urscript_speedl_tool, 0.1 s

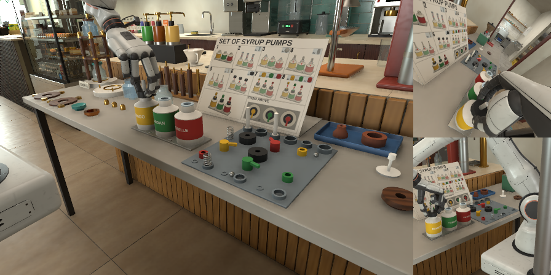R -211 209 859, 1 100 1, 74 0 -68, 40, tips 21 36 176, 34 96 178, 9 98 178, -15 61 79, -31 59 72. Base. Camera 338, -2 41 91, 100 4 0

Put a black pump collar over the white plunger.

speedl(in_tool([0.000, 0.000, 0.000, 0.00, 0.02, 1.98]), a=5)
rq_move(207)
set_thumb([0.000, 0.000, 0.000])
set_index([0.000, 0.000, 0.000])
set_middle([0.000, 0.000, 0.000])
set_ring([0.000, 0.000, 0.000])
set_little([0.000, 0.000, 0.000])
set_base([0.000, 0.000, 0.00])
